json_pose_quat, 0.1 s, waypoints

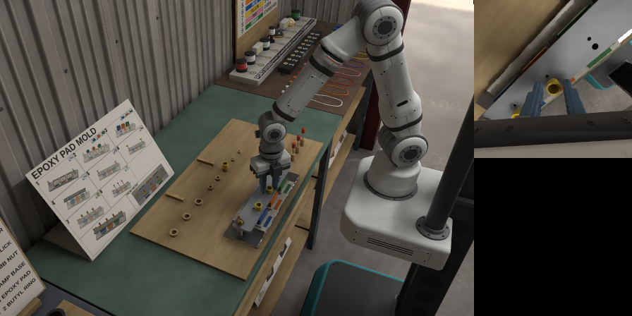R 397 195 93, 0 0 -100, -66 -75 1, 29. Base. Camera 96 1122 986, 31 -71 -63, -92 -40 0
{"arm": {"position": [0.397, 0.195, 0.093], "rotation": [0.003, 0.935, -0.354, -0.001], "gripper": 0.029}, "base": [0.000, 0.000, 0.000]}

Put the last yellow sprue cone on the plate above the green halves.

{"arm": {"position": [0.453, 0.166, 0.115], "rotation": [0.000, 0.935, -0.354, -0.004]}, "base": [-0.001, 0.000, 0.000]}
